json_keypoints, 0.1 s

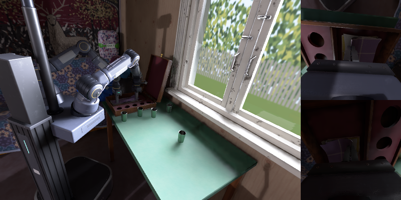R 598 -237 52, 0 0 -100, -64 -77 0, 2. L 453 -119 51, 0 0 -100, 63 77 0, 2. Base. Camera -550 -783 669, 84 30 -45, 36 -93 6
{"right": {"points": [597.9, -236.8, 171.7, 604.7, -228.6, 51.6, 590.6, -245.7, 51.7]}, "left": {"points": [453.5, -119.2, 171.3, 460.4, -110.3, 51.4, 446.6, -127.1, 51.3]}, "base": [0.0, 0.0, 0.000]}

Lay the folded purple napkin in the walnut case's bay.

{"right": {"points": [590.9, -245.5, 164.6, 598.7, -236.2, 44.6, 582.7, -255.7, 44.7]}, "left": {"points": [446.5, -127.7, 164.5, 452.8, -119.8, 44.6, 440.1, -135.3, 44.5]}, "base": [0.0, 0.1, 0.000]}
